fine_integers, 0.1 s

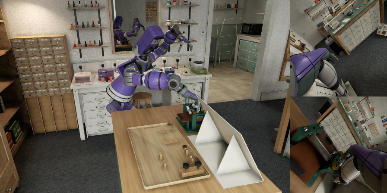R 587 -510 997, 22 -30 -93, 81 58 0, 17, tips 16 26 125, 15 72 126, 6 43 74, -10 40 66. L 403 383 1204, 0 0 -100, -94 -34 0, 96, tips 15 12 123, 21 -106 124, 4 -106 125, -13 -107 122. Base. Camera 678 -1718 1580, -29 88 -37, 95 30 -2
58731,-50988,99688,12785,24855,-2405,1701,1578,2577,12472,1473,7220,12608,639,4336,7426,-987,3979,6613,40307,38261,120429,25700,-18007,-7,9600,1510,1202,12308,2107,-10569,12422,399,-10623,12529,-1251,-10688,12155,0,0,0

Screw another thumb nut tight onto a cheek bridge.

59457,-50912,99528,12855,24805,-2428,1454,1624,2580,12480,1463,6773,12546,631,4362,7444,-1034,3998,6613,40233,38074,120504,25710,-18021,-23,9600,1511,1199,12309,2107,-10568,12422,400,-10622,12529,-1251,-10687,12155,21,-22,-8
